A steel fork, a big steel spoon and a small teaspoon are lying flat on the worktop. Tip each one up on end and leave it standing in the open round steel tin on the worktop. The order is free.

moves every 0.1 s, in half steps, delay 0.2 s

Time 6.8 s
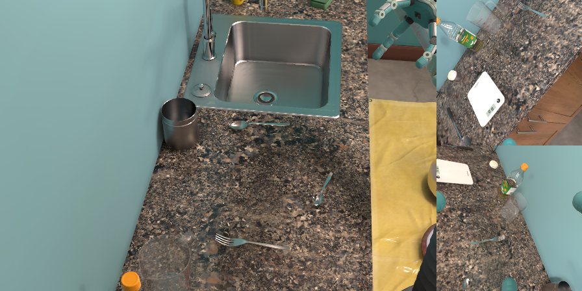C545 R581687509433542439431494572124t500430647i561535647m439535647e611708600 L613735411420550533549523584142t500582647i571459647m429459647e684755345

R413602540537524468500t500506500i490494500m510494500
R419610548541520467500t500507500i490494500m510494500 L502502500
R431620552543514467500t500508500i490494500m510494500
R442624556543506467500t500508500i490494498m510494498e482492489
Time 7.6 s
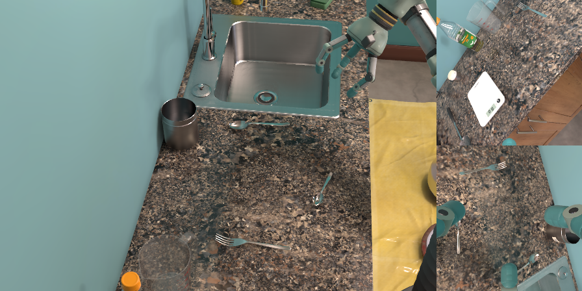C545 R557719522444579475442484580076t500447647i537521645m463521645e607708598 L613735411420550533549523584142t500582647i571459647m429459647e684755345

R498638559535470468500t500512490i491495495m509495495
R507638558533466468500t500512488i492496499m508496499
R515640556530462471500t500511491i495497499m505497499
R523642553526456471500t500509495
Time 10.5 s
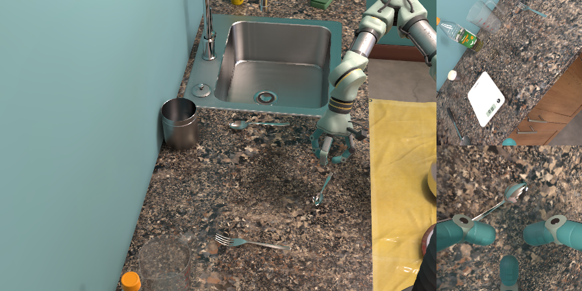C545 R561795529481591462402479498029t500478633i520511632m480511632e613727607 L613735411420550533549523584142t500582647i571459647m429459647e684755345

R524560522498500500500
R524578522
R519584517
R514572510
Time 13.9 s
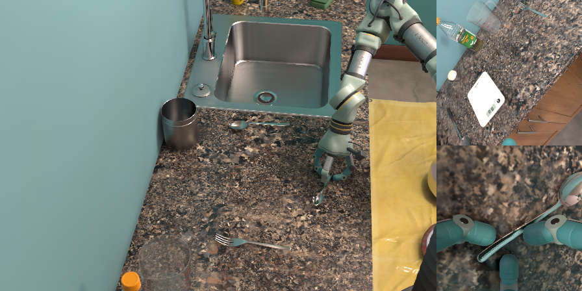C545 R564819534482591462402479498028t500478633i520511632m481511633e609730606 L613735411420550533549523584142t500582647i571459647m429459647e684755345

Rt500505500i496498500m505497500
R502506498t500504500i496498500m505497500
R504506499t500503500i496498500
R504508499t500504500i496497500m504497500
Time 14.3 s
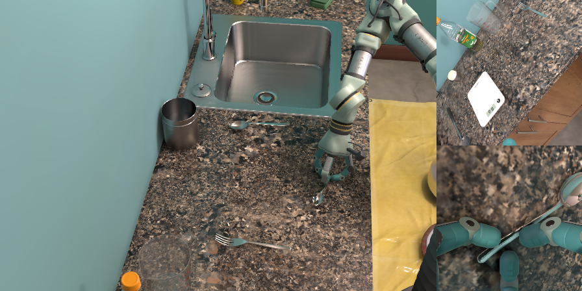C545 R564819534481591462402479498018t500483633i516509632m486508633e609730606 L613735411420550533549523584142t500582647i571459647m429459647e685755345

Rt500504500i496497500m504497500
Rt500504500i496497500m504497500
Rt500499500i496498500m499500500
Ri496498500m499500500
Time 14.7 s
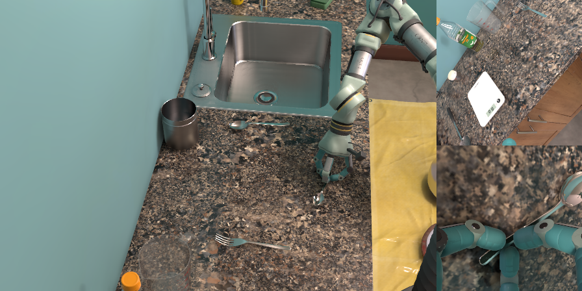C545 R565820534481591462402479498009t500487632i512507633m490506632e609730606 L613735411420550533549523584142t500582647i571459647m429459647e685755345

Ri495498500
Ri496498500
Rt500501500i498499499m502499499
Rt500506497i494497495m507496495
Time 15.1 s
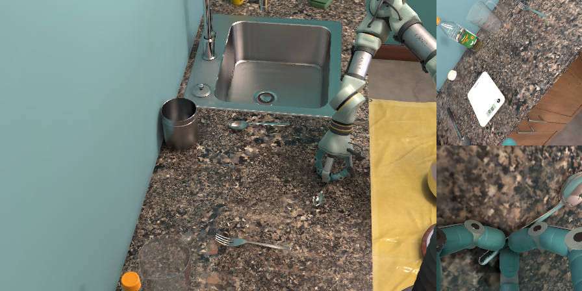C545 R564820534481591462402479498006t500487632i507504632m490506632e608731606 L613735411420550533549523584142t500582647i571459647m429459647e685755345

R502504500t500509494i490494490m512493490
R502496498t500510494i490494490m513491489
R502488498t500510494i490495492m513490490
R504478497t500509495i492496494m510491492
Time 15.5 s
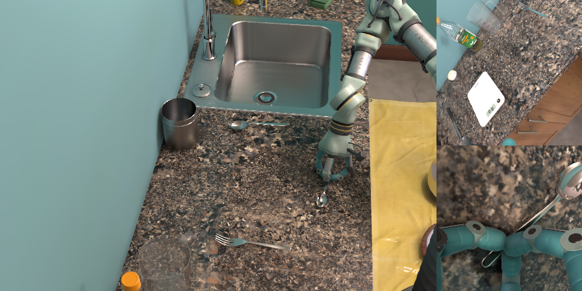C545 R565820534481591462402479498001t500488632i503501630m492507632e608731605 L613735411420550533549523584142t500582647i571459647m429459647e685755345

R504468499t500507496i494497496m508492494
R504456499t500508495m509492493
R504448499i493497495
R504446499
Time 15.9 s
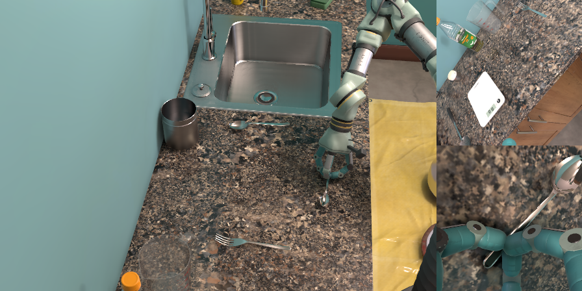C545 R564817534482591462402479498001t500489632i503501630m493507632e610729606 L613735411420550533549523584142t500582647i571459647m429459647e685755345

R504454499
hold
hold
hold
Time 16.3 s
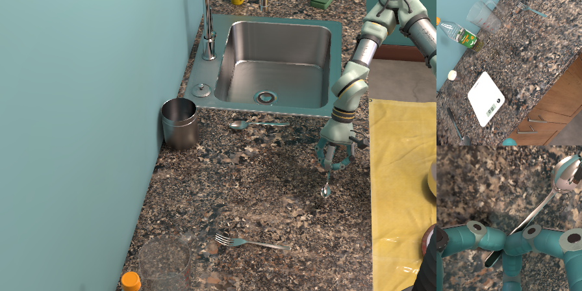C545 R565807534481591462402479498001t500489632i503501630m493507632e614726607 L613735411420550533549523584142t500582647i571459647m429459647e685755345

hold
R496492501
R490480504500504500500
R475456510497516496500
R458436517495534493500e510494500
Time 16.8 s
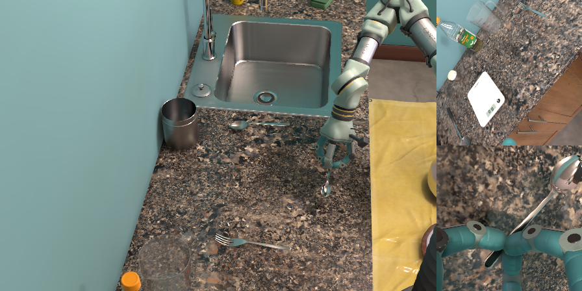C545 R564806534481591462402479498001t500489632i503501630m493507632e614725607 L613735411420550533549523584142t500582647i571459647m429459647e685755345

R437418524492558487500e506498501
R422410531487582484500e498500498
R412410535483600481500e487502496
R407416538479610481500e479506495
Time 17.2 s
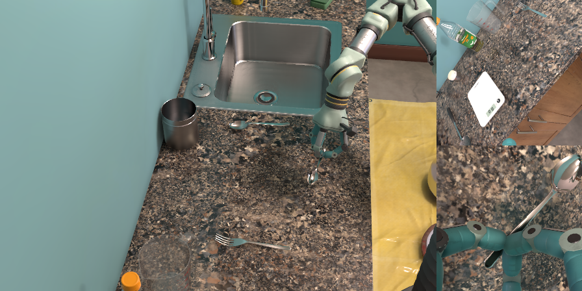C545 R557796537478591464403484518001t500489632i503501630m493507632e616724607 L613735411420550533549523584142t500582647i571459647m429459647e685755345

R407426538475614482500t500509494i492496493m511491491
R405436540471616482500t500510493i491495492m512490490
R407442539467618485500t500511493i489494491m513489489
R407448541463620486500
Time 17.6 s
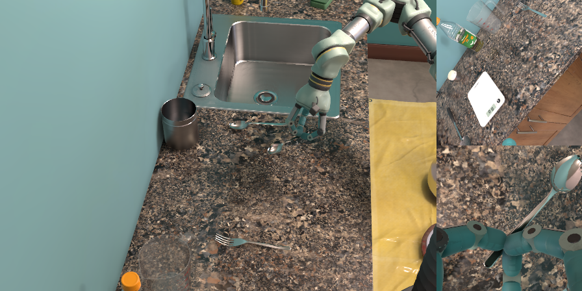C545 R543783542470590469424497565001t500489632i503501630m493507632e615725607 L613735411420550533549523584142t500582647i571459647m429459647e684755345

R407452539460620488500
R407456539456620491500t500512492i489494490m514489488e448522482
R407460539452618494500e446526480
R409464541448618494500e444532479
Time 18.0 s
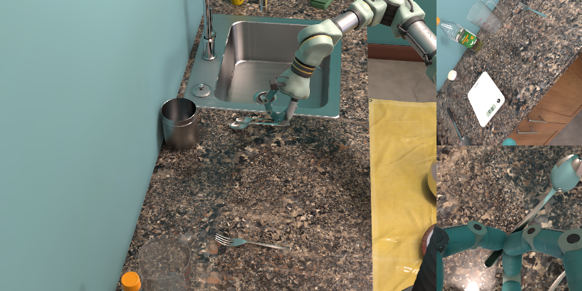C545 R526773549458587476488521597000t500489633i503501631m493507633e609726605 L613735411420550533549523584142t500582647i571459647m429459647e685755345

R407466541447616497500
R409470541443616499500
R409472541441614501500
R409474541438614504500
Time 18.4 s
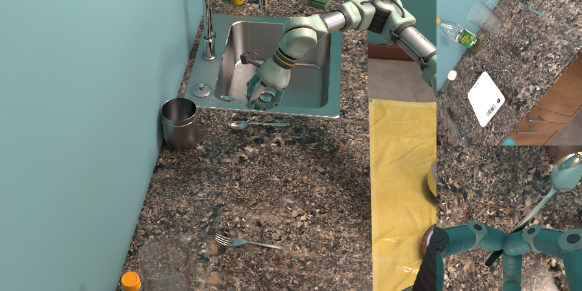C545 R512768555449584482541542581000t500489633i503501631m493507633e603731603 L613735411420550533549523584142t500582647i571459647m429459647e685755345

R407476541434610507500
R408478543431608509500
R408482543429606514500
R408484543427604514500
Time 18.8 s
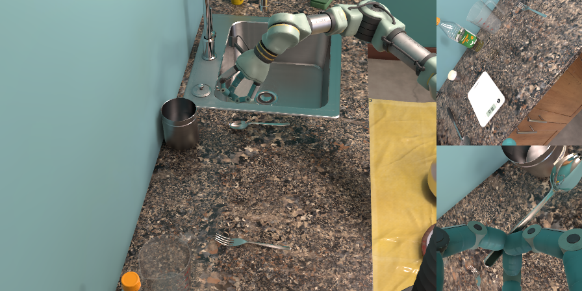C545 R494762563438578491577562516000t500489633i503501631m493507633e595735599 L613735411420550533549523584142t500582647i571459647m429459647e685755345

R406486544424602517500
R404490546422600519500
R404494548420596521500 L504502499
R404498548423590523500
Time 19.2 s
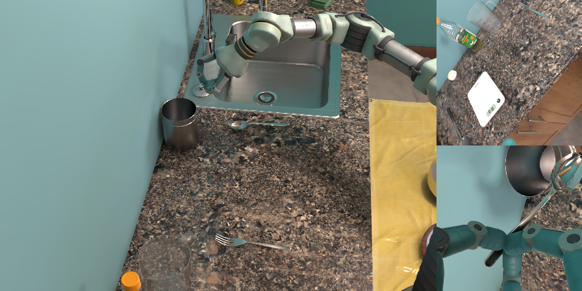C545 R480760569431572497566561456000t500489633i503501631m493507633e586739593 L613735411420550533549523584142t500582647i571459647m429459647e685755345

R410504547431576521500
R422508541444560519500
R442512532464540514500
R463512522
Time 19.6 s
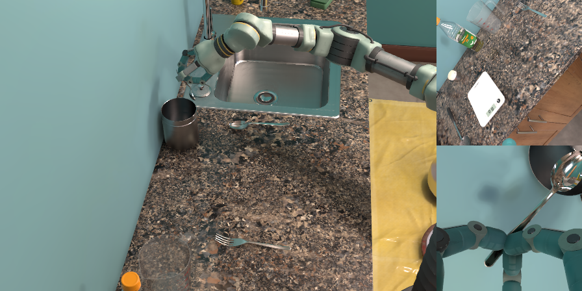C545 R462759578423564506521533408000t500489633i503501631m493507633e576744584 L613735411420550533549523584142t500582647i571459647m429459647e685755345

hold
Rt500509494i492496494m510491492
hold
hold
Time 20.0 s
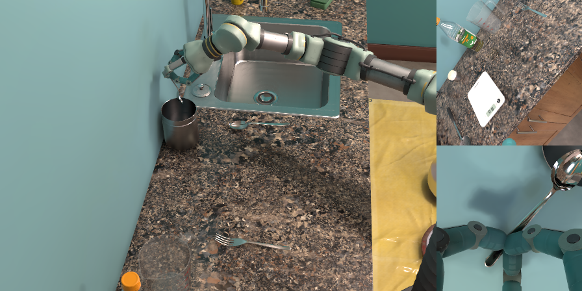C545 R455760582422561508507522403000t500489633i503501631m493507633e570746577 L613735411420550533549523584142t500582647i571459647m429459647e685755345

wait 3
R508502499
R510502498
hold
hold
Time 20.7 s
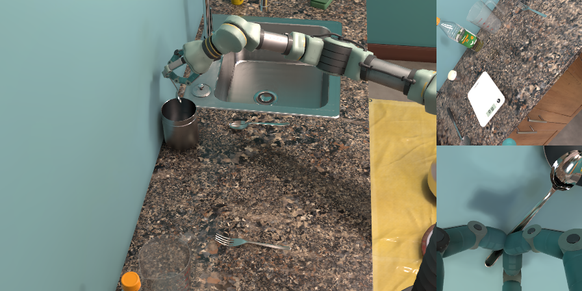C545 R455760582421561508507522403000t500489633i503501631m493507633e570746577 L613735411420550533549523584142t500582647i571459647m429459647e685755345

hold
hold
R502510502498502502500
R499518504496504503500
R495532505493506505500
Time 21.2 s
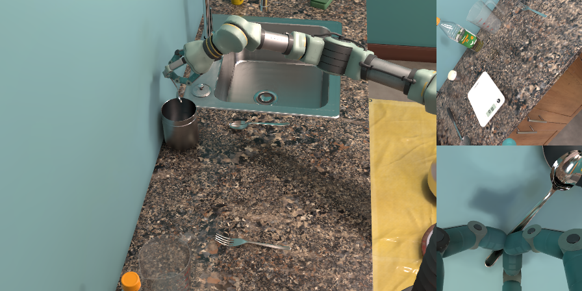C545 R455760582421561509507522403000t500489633i503501631m493507633e570746577 L613735411420550533549523584142t500582647i571459647m429459647e685755345

R493544507493506507500
R491556508491506508500
R491564510491506508500
R495566507
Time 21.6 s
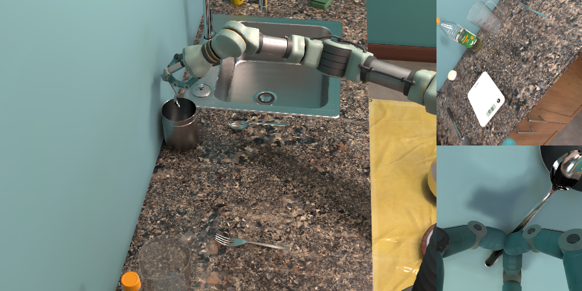C545 R454764583420560509504520402000t500489633i503501631m493507633e570748577 L613735411420550533549523584142t500582647i571459647m429459647e685755345

R500566502
R506560499498502502500
R508554499
R508546499
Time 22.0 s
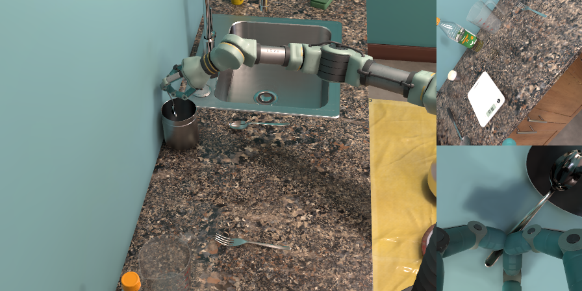C545 R452775584419558509501516401000t500489633i503501631m493507633e570752577 L613735411420550533549523584142t500582647i571459647m429459647e685755345

R506538499
R506532499
R506524499
R506518499
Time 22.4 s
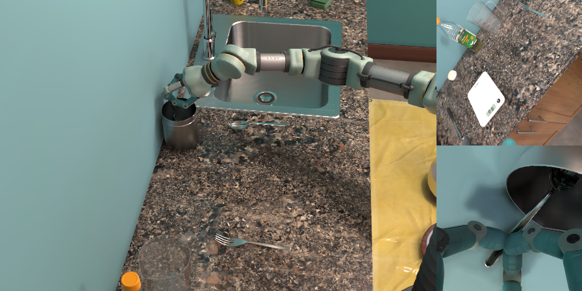C545 R452782584419557509500516401000t500489633i503501631m493507633e571755577 L613735411420550533549523584142t500582647i571459647m429459647e685755345

R506514499
hold
hold
hold
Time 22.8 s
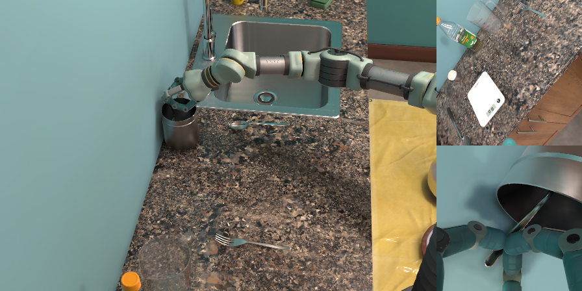C545 R452785584419557509500516401000t500489633i503501631m493507633e571756577 L613735411420550533549523584142t500582647i571459647m429459647e685755345

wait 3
R508498501
hold
hold
R506500499
hold
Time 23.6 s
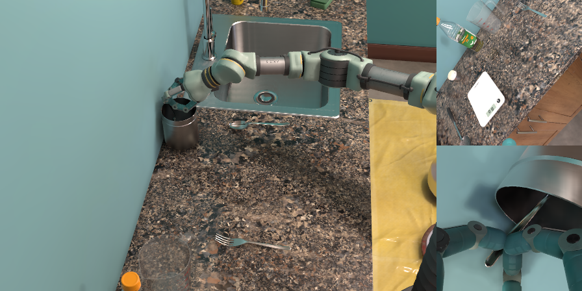C545 R452785584419557509500516401000t500489633i503501631m493507633e571756577 L613735411420550533549523584142t500582647i571459647m429459647e685755345

hold
hold
Rt500504496i498499496m505494494
Rt500496498i508505500m495499498
Rt500490500i515509502m489503500
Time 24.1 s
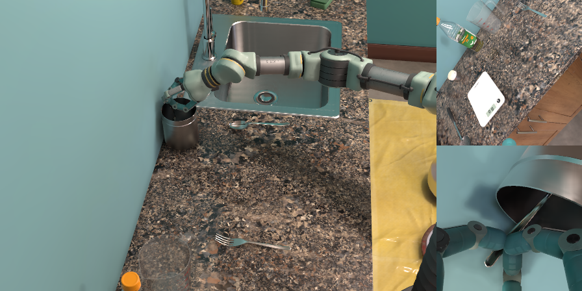C545 R452785584419557509500516401000t500489633i503501631m493507633e571756577 L613735411420550533549523584142t500582647i571459647m429459647e685755345

Rt500489501i515510503m488504501
hold
Rt500497500
hold
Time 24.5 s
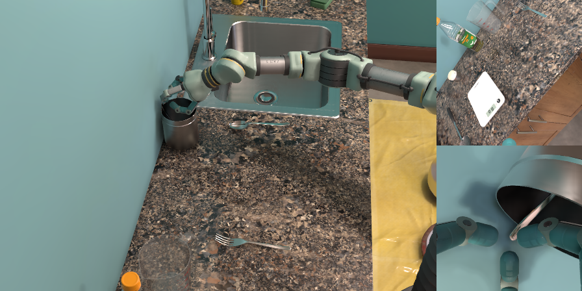C545 R452785584419557509500516401024t500479633i516509633m483510633e571756577 L613735411420550533549523584142t500582647i571459647m429459647e685755345

hold
R506498499t500501500
R506494499
R506486499
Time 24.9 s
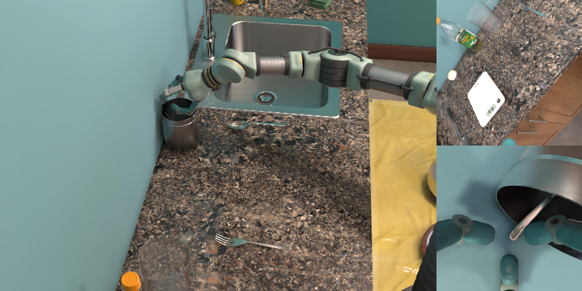C545 R452785584419557509500516401029t500477633i519511633m481511633e571756577 L613735411420550533549523584142t500582647i571459647m429459647e685755345

R508476501
R512460500
R518446499
R526434496
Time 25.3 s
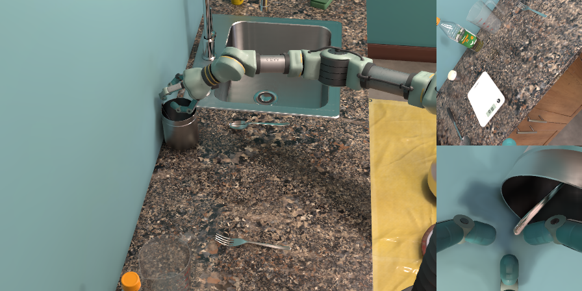C545 R452783584419557509500516401028t500478633i519511633m481511633e571756577 L613735411420550533549523584142t500582647i571459647m429459647e685755345

R530432495
R526448498
hold
hold
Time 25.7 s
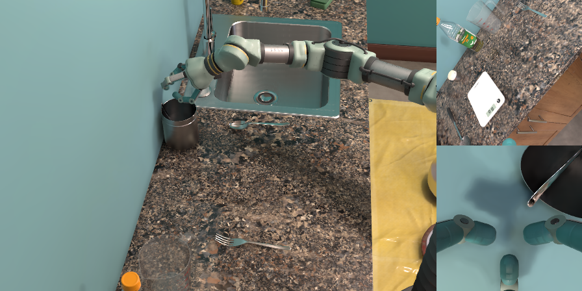C545 R455772584419557509500516401028t500478633i519511633m481511633e573752580 L613735411420550533549523584142t500582647i571459647m429459647e685755345

hold
hold
hold
R516498499502498500500
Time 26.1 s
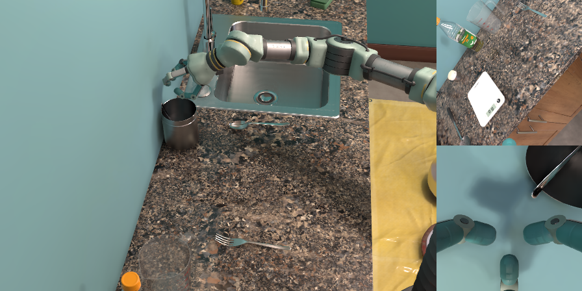C545 R455770584419557509500516401028t500478633i519511633m481511633e574750582 L613735411420550533549523584142t500582647i571459647m429459647e685755345

R529496501506496497500
R554492505513488494500
R579492509522480488500
R609500513535468480500
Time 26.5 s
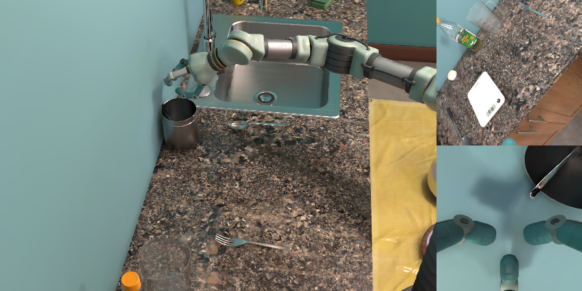C545 R457770584419558509502517402028t500478633i519511633m481511633e575749583 L613735411420550533549523584142t500582647i571459647m429459647e685755345

R632510515546456472500e584416569
R642524515553446467500
R644534515555438465500
R640546514555432465500
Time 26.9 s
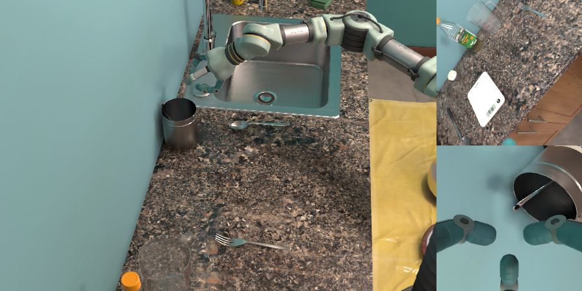C545 R473770586424565507521535409028t500478633i519511633m481511633e586739593 L613735412420550533549523584142t500582647i571459647m429459647e685755345

R636556514553428465500
R632564513551426465500
R630572513547424466500
R626582512544426469500
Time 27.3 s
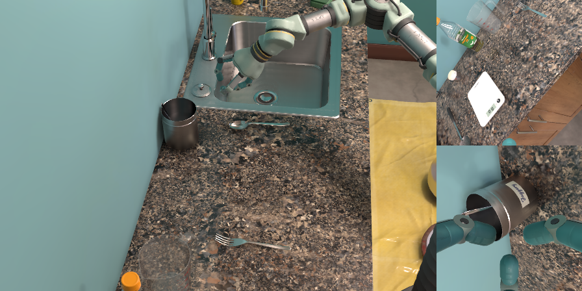C545 R493776588434575504553550432028t500478633i519511633m481511633e601726601 L613735411420550533549523584142t500582647i571459647m429459647e685755345

R622590513540428471500
R613602512534432474500e534486509
R606610513527440477500
R587612510517456483500
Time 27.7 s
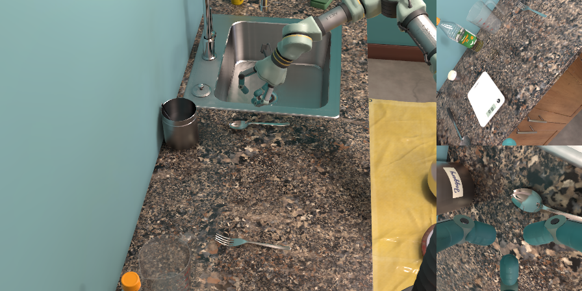C545 R513788590448585500582551473028t500478633i519511633m481511633e610719604 L613735411420550533549523584142t500582647i571459647m429459647e685755345

R568602507511472490500
R545580505
R529558501
R516532499
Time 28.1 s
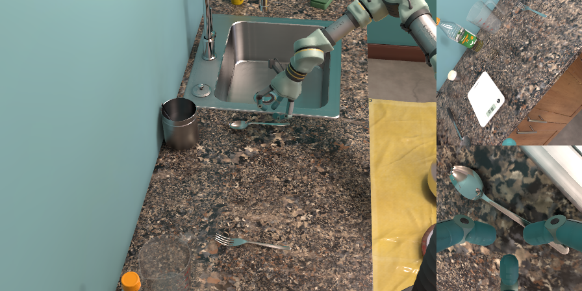C545 R528805592457590498590543504028t500478633i519511633m481511633e613719605 L613735411420550533549523584142t500582647i571459647m429459647e685755345

R508516499
hold
hold
hold
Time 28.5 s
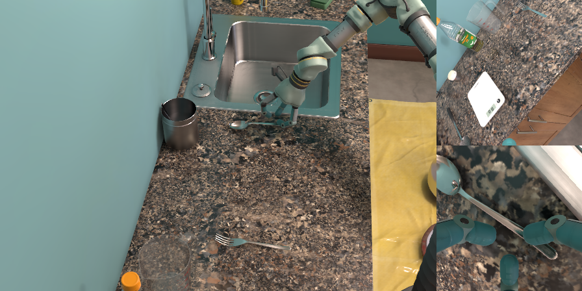C545 R531813592458591497590542506028t500478633i519511633m481511633e613721605 L613735411420550533549523584142t500582647i571459647m429459647e685755345

hold
hold
R502502500
R500502500
hold
R500502500
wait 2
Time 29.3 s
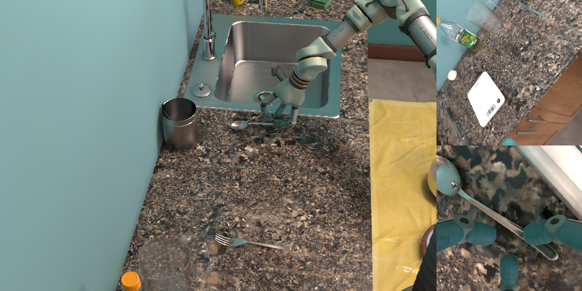C545 R531813592458591497590542506028t500478633i519511633m481511633e612721605 L613735411420550533549523584142t500582647i571459647m429459647e685755345

hold
R502504500
R502508500500498500500
R502512500
R504514499
R504514499500498500500
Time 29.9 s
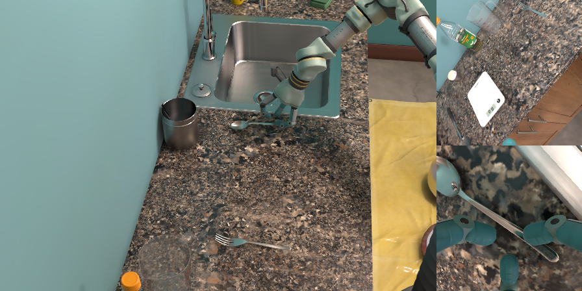C545 R530813592458591497590542506028t500478633i519511633m481511633e612721605 L613735411420550533549523584142t500582647i571459647m429459647e685755345

R504514499500498500500
R504514499
R504516499500498500500
R502514500
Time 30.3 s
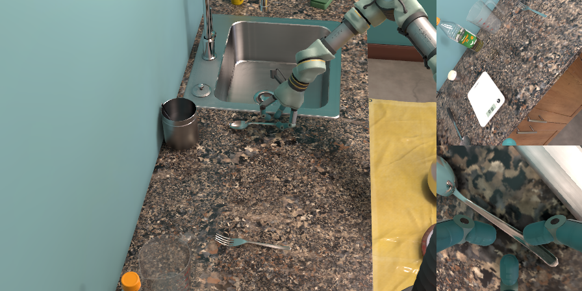C545 R530815592458591497590542508028t500478633i519511633m481511633e611722605 L613735411420550533549523584142t500582647i571459647m429459647e685755345

R502514500
R502514500
R504514499
R504514499
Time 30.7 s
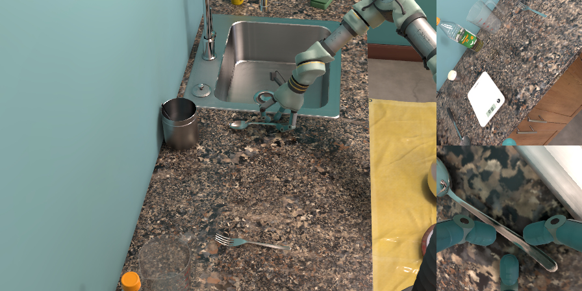C545 R530817592458591496590542508028t500478633i519511633m481511633e610723605 L613735411420550533549523584142t500582647i571459647m429459647e685755345

R504514499
R502512500
R502500500
hold
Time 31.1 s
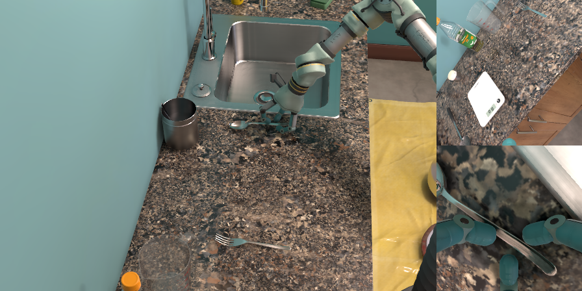C545 R530819592458591496590542508028t500478633i519511632m481511633e610724605 L613735411420550533549523584142t500582647i571459647m429459647e685755345

hold
Ri500501500
hold
L506502499
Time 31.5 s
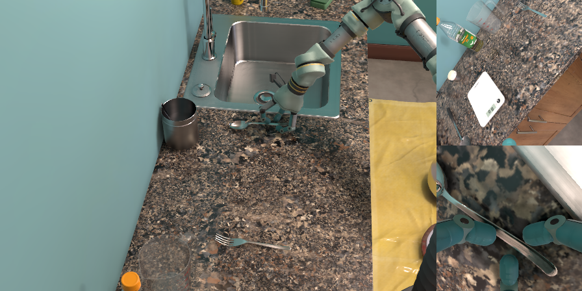C545 R530819592458591496591542508028t500478633i519511633m481511633e609724605 L613735411420550533549523584142t500582647i571459647m429459647e684755345

Rt500505500i496497500m505498500
R504504499i496497500
Rt500505500i496497500m505497500
R502506500t500504500i496497500m504497500
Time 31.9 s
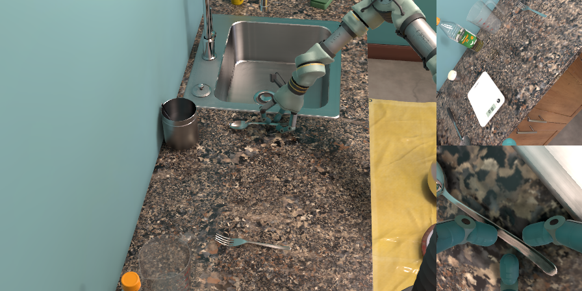C545 R530819592458591496590542508024t500481633i518510633m483510633e610724605 L613735411420550533549523584142t500582647i571459647m429459647e685755345

R502506500t500504500i496498500m504497500
R502506500t500504500i495498500m505497500
Rt500504500i496498500m505498500
Rt500504500i500501500m505498500
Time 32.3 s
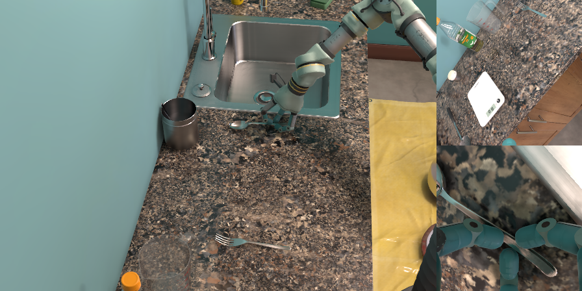C545 R530819592458591496590542508013t500485633i513507633m488507633e609724605 L613735411420550533549523584142t500582647i571459647m429459647e685755345

Rt500504500i500501500m500500499
R502506500t500505500
Rt500504500
Rt500504501
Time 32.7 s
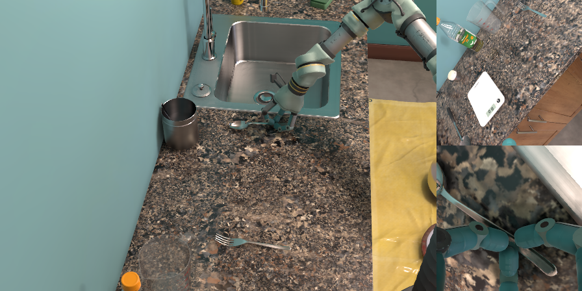C545 R530819592458591496590542508007t500491632i513507633m490505633e609724605 L613735411420550533549523584142t500582647i571459647m429459647e684755345

Rt500501499i495497497m504498498
Rm505497497
R504504499t500501499i494497497m506497497
R504496499
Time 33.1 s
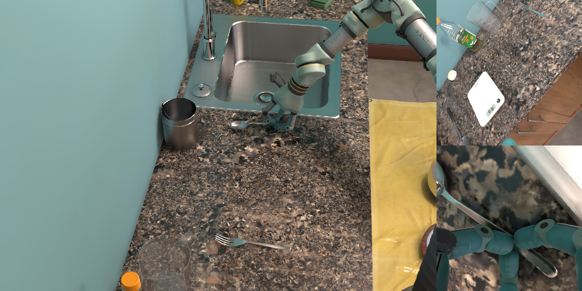C545 R530819592458591496590542508004t500495631i512506632m490505632e609724605 L613735411420550533549523584142t500582647i571459647m429459647e684755345

R502488500
R502478500
R504466499i494498496m507498496
R504454499t500502499i493498496
